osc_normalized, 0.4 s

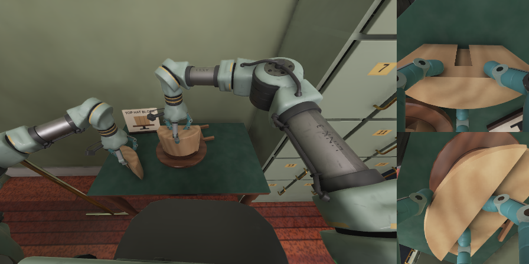R 498 107 216, -2 0 -100, 100 5 -2, 58, tips 0 -47 147, 27 17 145, -26 17 145. L 438 349 120, 0 0 -100, 5 100 0, 63, tips 0 37 146, 32 -16 145, -39 -23 147. Base. Camera 104 6 618, 70 3 -71, 4 -100 0

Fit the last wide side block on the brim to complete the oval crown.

[0.012, 0.001, -0.015, 0.004, -0.125, 0.002, 0.15, 0.000, -0.152, 0.027, 0.016, 0.047, 0.008, -0.023, 0.062, 0.012, 0.004, -0.003, 0.036, 0.000, 0.000, 0.000, 0.32, 0.000, 0.000, 0.000, -0.006, -0.018, 0.001, -0.005, 0.006, 0.001, 0.000, 0.000, 0.000]
